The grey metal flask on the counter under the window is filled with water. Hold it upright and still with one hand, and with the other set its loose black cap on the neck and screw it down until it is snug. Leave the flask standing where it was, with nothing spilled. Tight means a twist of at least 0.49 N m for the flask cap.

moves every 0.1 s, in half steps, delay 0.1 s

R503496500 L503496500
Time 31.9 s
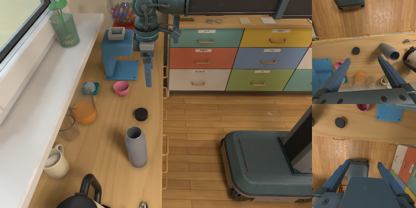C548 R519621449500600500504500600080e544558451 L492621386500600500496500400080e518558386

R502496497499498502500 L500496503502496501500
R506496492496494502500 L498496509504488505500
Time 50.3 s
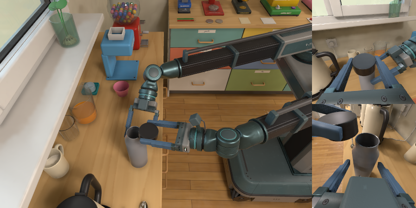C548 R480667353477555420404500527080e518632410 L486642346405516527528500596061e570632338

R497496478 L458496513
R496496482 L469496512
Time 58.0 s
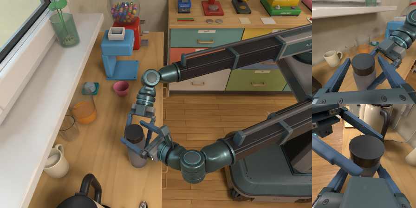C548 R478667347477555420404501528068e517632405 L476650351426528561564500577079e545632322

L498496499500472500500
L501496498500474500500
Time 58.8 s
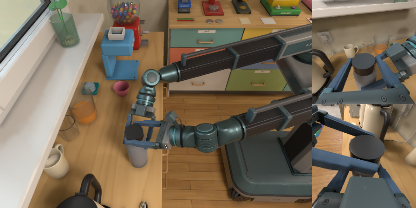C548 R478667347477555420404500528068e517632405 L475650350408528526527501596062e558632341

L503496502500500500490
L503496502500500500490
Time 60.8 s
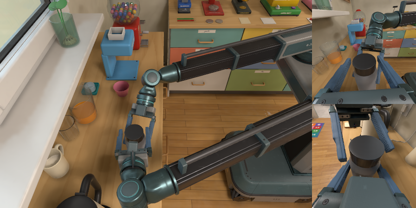C548 R478667348477555420404500528068e517632405 L478650353492528596600500509079e507632303

L499496502500496500500
L499496502500480500500
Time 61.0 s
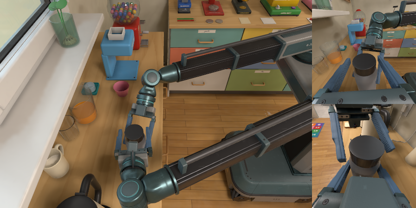C548 R478667348477555420404500528068e517632405 L478650353492528596600500509079e507632303

L497496500499460502500
L497496500499440502500
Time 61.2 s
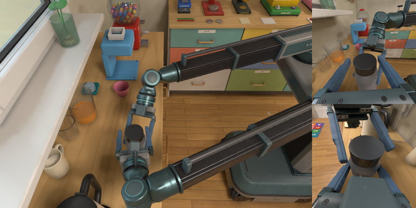C548 R478667348477555420404500528068e517632405 L477650353483528594598500518079e510632304

L494494498500428500500
L495494496500422500500
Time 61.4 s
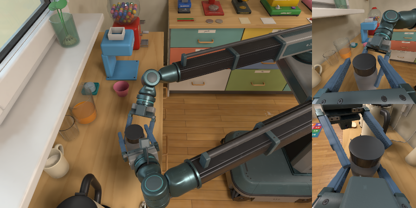C548 R478667348477555420404500528068e517632405 L477650353462529588592500539079e521632307

L495496494500418500500
L495496494500418500500
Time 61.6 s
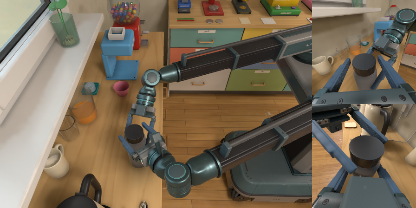C548 R478667348477555420404500528068e517632405 L476650352439528574578500563079e534632314

L496496492500422500494
L499494494499444502500
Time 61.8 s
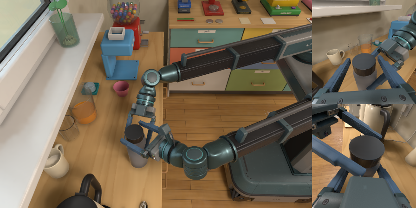C548 R478667348477555420404500528068e517632405 L475650351421528554556500583079e547632324

L501494498499468502500
L500494497499480502500
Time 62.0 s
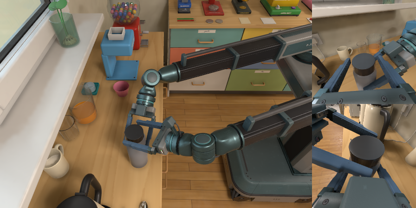C548 R478667348477555420404500528068e517632405 L475650350413528539541500591079e554632333

L500496500500484500500
L502496501500484500500
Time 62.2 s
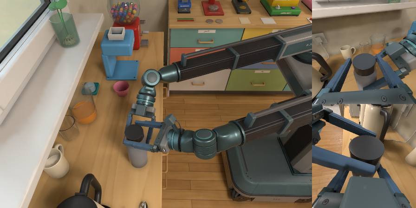C548 R478667348477555420404500528068e517632405 L475650350410528534535501594073e556632337

L500496500500484500460
L502496501500490500460
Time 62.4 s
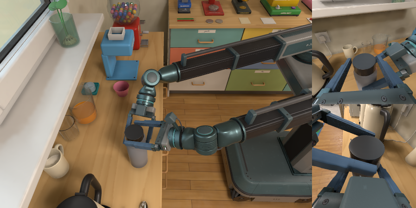C548 R478667348477555420404500528068e517632405 L475650350408528529530501595066e557632339

L502496501500496500460
L502496501500500500490
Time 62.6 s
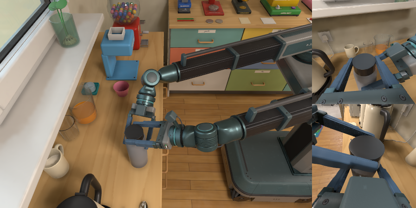C548 R478667348477555420404500528068e517632405 L475650350408528526527500596061e558632341

L502498501500504500490
L502498504500522500490
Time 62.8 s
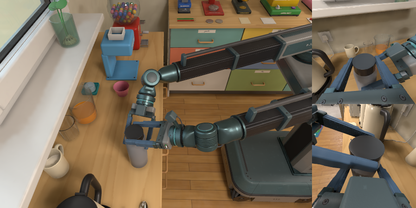C548 R478667348477555420404500528068e517632405 L475650350408528526527500596061e558632341

L502498507500542500500
L504498508500554500500
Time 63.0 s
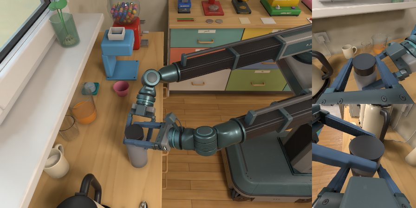C548 R478667348477556420404500528068e517632405 L475650350411528535536500593061e557632339

L506498509500556500500
L506498509500556500500
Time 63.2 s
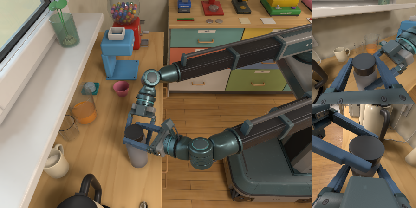C548 R478667348477556420404501528068e517632405 L475650351419528552554500584061e552632330

L507498508500558500500
L507498508500558500500
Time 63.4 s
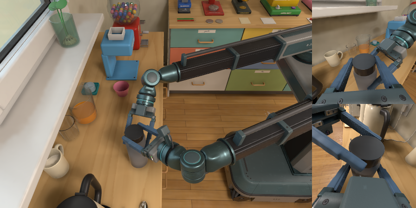C548 R478667348477556420404501528068e517632405 L476650351431528567570500572061e545632322

L507498508500556500500
L505498506500554500500
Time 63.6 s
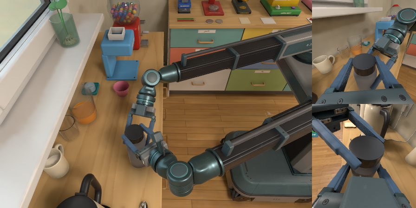C548 R478667348477556420404501528068e517632405 L476650352447529580583500556061e536632314

L506498505500556500500
L506498505500556500500
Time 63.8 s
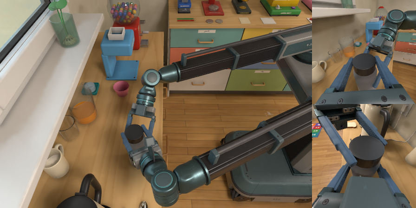C548 R478667348477556420404501528068e517632405 L477650352463529588592500538061e526632309

L506498505500552500518
L505498504499532502500
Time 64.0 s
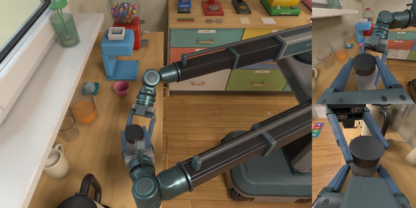C548 R478667348477556420404501528068e517632405 L478650353482529594598500519061e515632305

L500498503499512502500
L500498503
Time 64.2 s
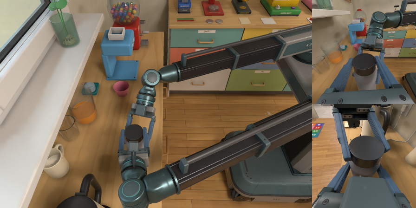C548 R478667348477556420404501528068e517632405 L478650353491529595600500509061e508632303

hold
L502496501500500500500
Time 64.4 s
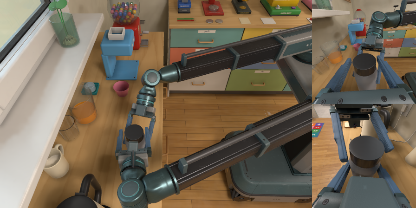C548 R478667348477556420404500528068e517632405 L478650353491529595600500509079e507632303

L502496501500498500500
L499496502500480500500
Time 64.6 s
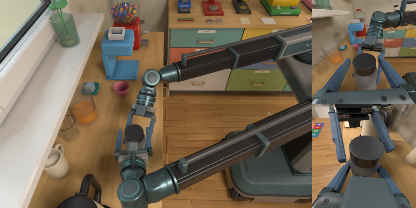C548 R478667348477556420404500528068e517632405 L478650353491529595600500509079e507632304

L496496502500460500500
L497496500500442500500
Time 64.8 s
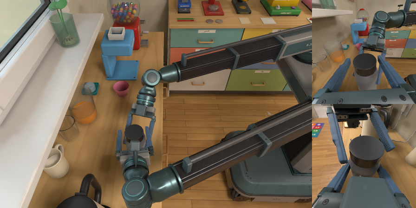C548 R478667348477556420404500528068e517632405 L477650353483529594598500518079e510632304

L494496498500428500500
L495496496500420500500
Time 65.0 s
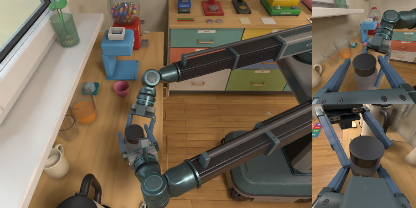C548 R478667348477556420404500528068e517632405 L477650353463529588592500539079e520632307

L495496494499418502500
L495496494499418502500
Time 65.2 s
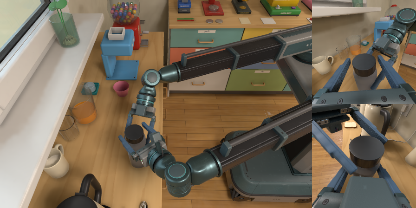C548 R478667348477556420404500528068e517632405 L476650352439529574577500564079e534632314

L496496492500422500493
L498496493500432500500
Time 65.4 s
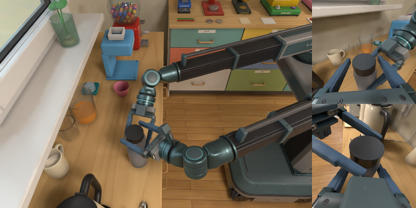C548 R478667348477556420404500528068e517632405 L475650351421529554556500583079e547632324

L499496494500446500460
L500496497499468502460
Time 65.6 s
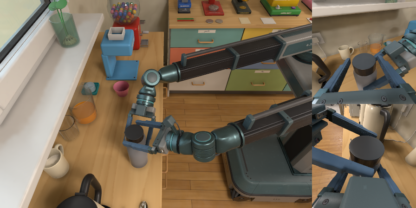C548 R478667348477556420404500528068e517632405 L475650350411529535536500593079e554632335

L500494500499488502460
L502496501500498500460
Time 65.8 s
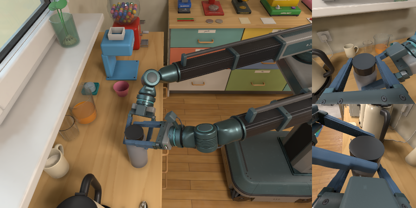C548 R478667348477556420404500528068e517632405 L475650350408529526528501596062e557632341

L502496501500500500490
L502496501500500500490
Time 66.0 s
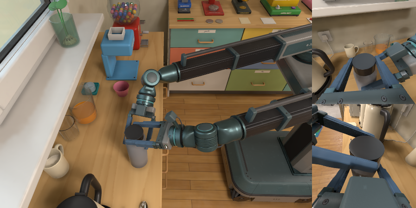C548 R478667347477556420404500528068e517632405 L475650350408529526527500596061e558632341

L502496501500502500490
L502496504500520500500
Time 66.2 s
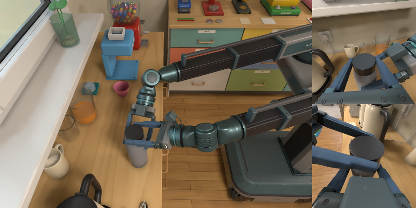C548 R478667347477555420404500528068e517632405 L475650350408529526527500596061e558632341

L502496507500540500500
L504496508500552500500
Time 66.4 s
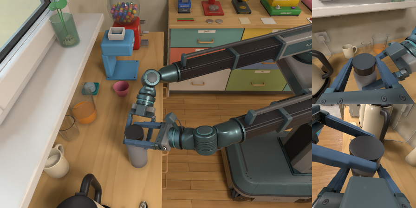C548 R478667348477556420404500528068e517632405 L475650350411529534536500593061e557632339

L504496508500552500500
L504496508500552500500
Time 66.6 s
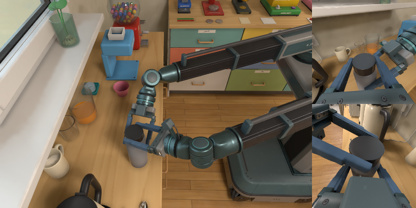C548 R478667348477556420404500528068e517632405 L475650351419529550553500585061e552632331

L505496506500554500500
L505496506500554500500
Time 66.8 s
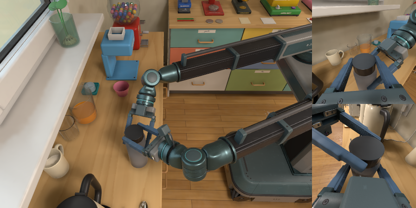C548 R478667348477556420404501528068e517632405 L476650351429529564567500574061e546632323

L505496506500552500500
L507496508499552502500
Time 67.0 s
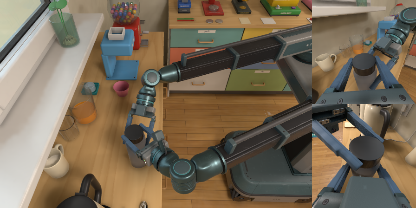C548 R478667348477556420404501528068e517632405 L476651352443529577580500560061e538632316

L506496505499552502500
L506496505500546500500
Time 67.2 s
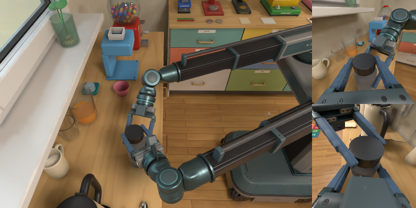C548 R478667348476556420404501529068e517632405 L477651352457529586589500545061e529632311

L506496505500540500500
L506496505499534502500
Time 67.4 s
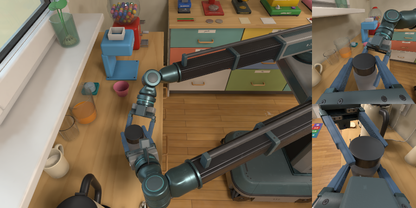C548 R478667347475556421405501530068e517632405 L477651352470529591595500532061e521632307

L505496504499530502500
L505496504500522500500
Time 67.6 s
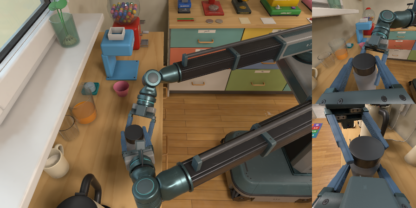C548 R478667347475556421405501531068e517632405 L477651352479529593597500522061e515632305

hold
hold
